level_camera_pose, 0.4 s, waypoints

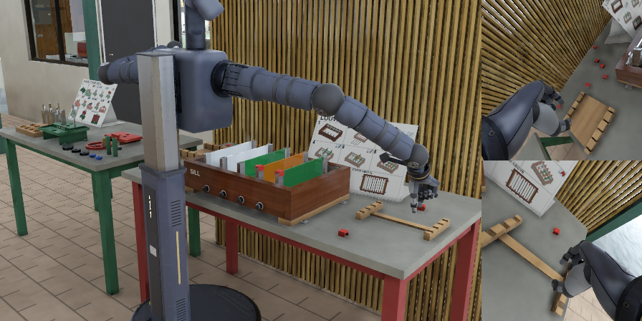R 560 603 1511, 1 100 1, 61 -1 79, 22, tips 15 21 124, 15 72 125, 7 44 74, -10 40 66, -22 39 59. L -193 349 2315, 0 100 1, -93 0 -36, 20, tips 15 -22 124, 15 -72 125, 6 -43 74, -10 -40 66, -21 -39 59. Base. Camera 683, 0 28 96, 100 1 0
R640651628501600501561499579022t500500500i500500500m500500500r500500500l500500500 L452587829500600501407500464020t500500500i500500500m500500500r500500500l500500500 B500500500

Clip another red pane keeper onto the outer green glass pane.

R641651629500600500561500579023i500500499r500500499l501500499 L452588830500600500407500464021i500501500 B552504587
